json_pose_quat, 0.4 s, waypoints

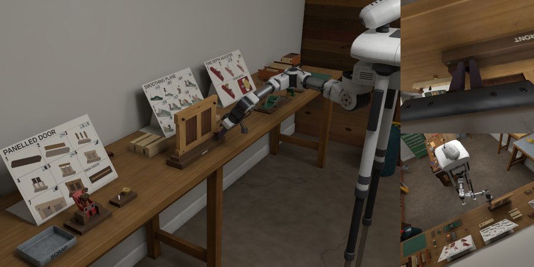R 798 227 62, 57 -2 -82, 2 100 -1, 10. Base. Camera -194 1904 931, 51 -76 -41, -83 -55 0
{"arm": {"position": [0.798, 0.227, 0.062], "rotation": [0.297, 0.009, 0.955, -0.008], "gripper": 0.010}, "base": [0.000, 0.000, 0.000]}

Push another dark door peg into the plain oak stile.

{"arm": {"position": [0.801, 0.227, 0.062], "rotation": [0.298, 0.009, 0.955, -0.008], "gripper": 0.000}}
